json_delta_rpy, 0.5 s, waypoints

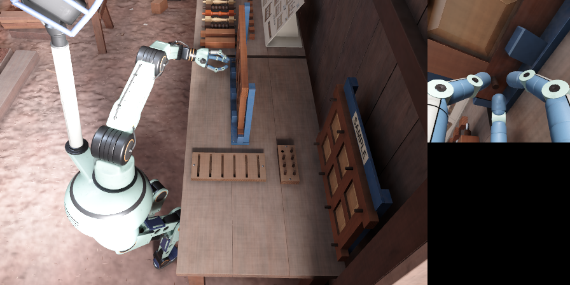R 673 223 53, 71 -67 -22, -15 16 -98, 23, tips 0 -19 147, 17 9 147, -17 10 147. Base. Camera -251 -807 1289, 37 45 -81, 77 -64 0

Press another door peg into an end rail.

{"arm": {"position": {"x": -125.2, "y": -134.3, "z": 52.3}, "rotation": {"roll": 22.2, "pitch": 19.0, "yaw": -10.6}, "index": {"index_x": -0.1, "index_y": 0.0, "index_z": 0.0}, "middle": {"middle_x": -0.1, "middle_y": 0.6, "middle_z": -0.5}}}
